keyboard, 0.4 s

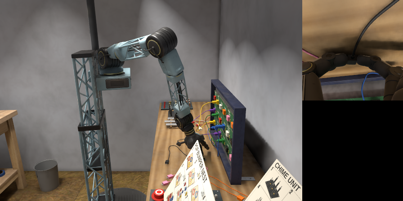R 265 745 1277, 37 93 -4, 27 -6 96, 16, tips 0 -22 158, 30 119 162, 0 18 159, -30 112 167. Base. Camera 753, -1 28 96, 100 5 0

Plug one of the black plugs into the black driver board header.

> a1 r5 q1 l1 x16 thumb 0 7 -4 index 0 -3 2 middle 0 -9 -5 ring 0 -7 4
